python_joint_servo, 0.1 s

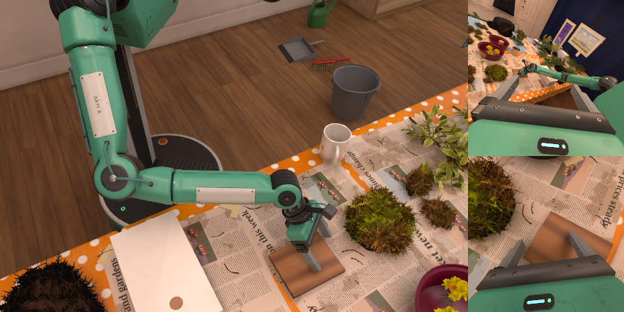R joints 30 41 -34 80 -152 58 30, 714 -440 25, 56 -14 -81, -14 -99 8, 95. L joints 51 26 -15 101 -72 82 -12, 581 109 500, -2 -98 -21, -93 -6 36, 110. Torso joints 683. Camera 634 -929 888, -19 63 -75, 96 29 0
right.servo_j([0.516, 0.720, -0.596, 1.390, -2.658, 1.018, 0.524])
right.gripper.move(0.095)
left.servo_j([0.889, 0.456, -0.266, 1.769, -1.259, 1.437, -0.216])
left.gripper.move(0.110)
torso.move(0.683)

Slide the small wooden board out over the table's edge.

right.servo_j([0.483, 0.717, -0.596, 1.442, -2.674, 1.037, 0.565])
right.gripper.move(0.094)
left.servo_j([0.891, 0.456, -0.266, 1.769, -1.260, 1.437, -0.215])
